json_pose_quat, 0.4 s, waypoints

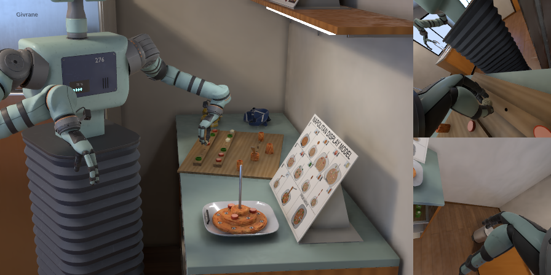R 419 -203 250, 0 0 -100, 100 0 0, 81, tips 13 -10 103, 18 89 104, 3 90 105. L 0 535 68, 0 1 -100, -29 96 1, 15, tips 13 -24 105, 18 -52 106, 4 -52 105. Base. Camera 1537 -735 752, -73 61 -32, 64 77 0
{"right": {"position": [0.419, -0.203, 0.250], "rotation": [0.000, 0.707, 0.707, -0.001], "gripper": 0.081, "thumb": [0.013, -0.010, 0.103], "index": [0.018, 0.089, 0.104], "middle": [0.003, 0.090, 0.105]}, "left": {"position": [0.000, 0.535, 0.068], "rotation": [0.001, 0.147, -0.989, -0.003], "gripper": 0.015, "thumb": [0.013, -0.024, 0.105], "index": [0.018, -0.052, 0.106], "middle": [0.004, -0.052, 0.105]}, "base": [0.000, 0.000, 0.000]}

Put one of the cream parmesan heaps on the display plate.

{"right": {"rotation": [-0.001, 0.707, 0.707, -0.001]}, "left": {"position": [0.123, 0.453, 0.087], "rotation": [0.003, 0.204, -0.979, 0.000], "gripper": 0.001, "thumb": [0.013, -0.030, 0.104], "index": [0.018, -0.048, 0.105], "middle": [0.004, -0.051, 0.105]}}
